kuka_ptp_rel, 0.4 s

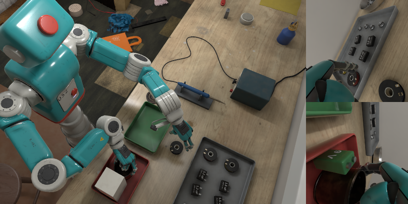R joints 82 31 -89 114 34 -108 66, 369 -109 924, 0 -50 -87, 100 0 0, 54, tips 10 0 82, 16 63 83, 4 64 83, -6 26 42, -14 26 38. L joints 77 13 -51 63 44 -75 20, 495 46 971, 0 0 -100, -96 29 0, 63, tips 10 8 81, 16 -69 82, 4 -70 83, -7 -26 44, -14 -25 40. Torso joints 354. Camera 524 -242 1704, -21 44 -87, 88 47 3

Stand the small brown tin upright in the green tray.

R: PTP_REL {A1 5.35, A2 -0.05, A3 1.72, A4 1.40, A5 5.74, A6 -2.58, A7 -0.88}
R: GRIP(38.5)
R: SET_index({index_x -0.1, index_y -1.9, index_z 0.0})
R: SET_ring({ring_x 0.1, ring_y -0.1, ring_z -2.1})
R: SET_little({little_x 0.1, little_y 0.0, little_z -1.4})
L: PTP_REL {A1 -0.10, A2 0.02, A3 -0.02, A4 0.04, A5 -0.03, A6 0.07, A7 0.02}
